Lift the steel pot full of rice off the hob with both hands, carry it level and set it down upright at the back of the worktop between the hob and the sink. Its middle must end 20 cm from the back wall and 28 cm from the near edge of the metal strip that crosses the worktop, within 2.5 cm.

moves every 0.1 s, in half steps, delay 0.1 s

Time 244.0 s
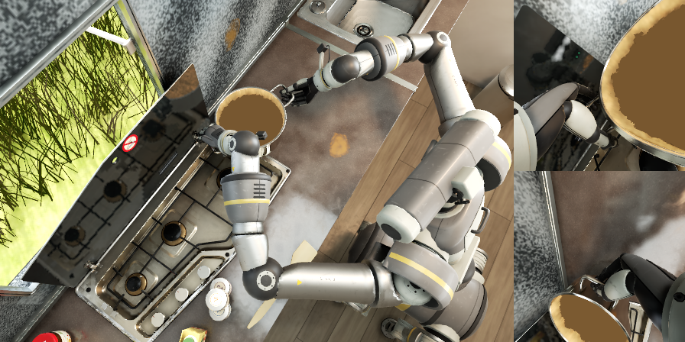C568 R520718404403518487515596524000t513541602i518544606m504537603r490538603l476542592e634702425 L470722363478598501564515424058t512499605i518424605m504432605r489429602l477429592e500697269

R565504579e582512499 L565500579e513492576
R565502579e576510495 L564500577e516492579
R565502579497500499500e571510491 L564502577e521494580
R561514574e564512489 L561512572e523500574
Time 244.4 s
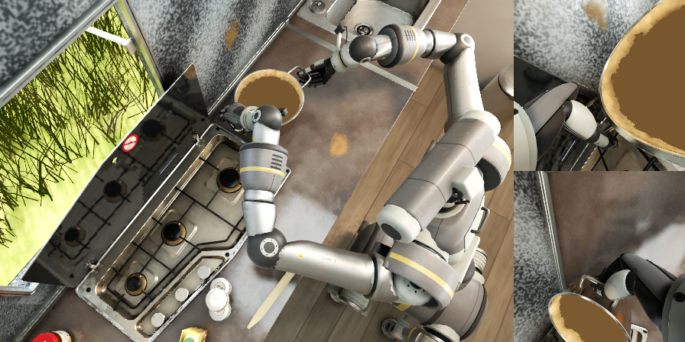C568 R533719420402518487515596524000t513541602i518544606m504536603r490538603l476542592e648704425 L483723379478598501564515424058t512499605i518424605m504432605r489429602l477429592e502696282

R556526565l503495498e555514488 L554524564e525508566
R542536549500500500500e543514490 L542536549e519516550
R527540531t507527483e529510492 L527540531e510518530
R515536514 L513534514e505516515
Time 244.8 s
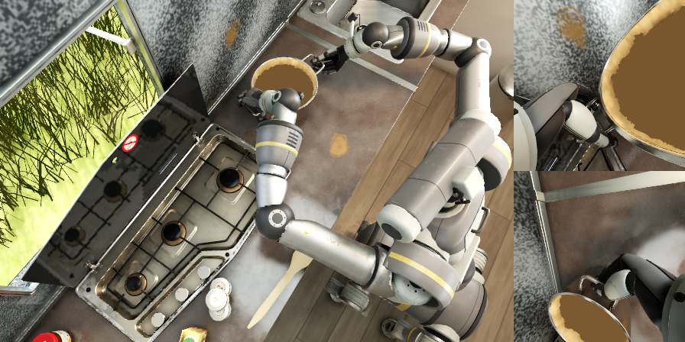C568 R544725434403518487515596524000t513541602i518544606m504536602r490538603l476542592e660707423 L494729394478598501564515425058t512499605i518424605m504432605r489429602l477429592e507698296

R508522504 L506520504e502512506
R504508499 L503506497e500506500
R503504497 L501502497e499502498
L499502498
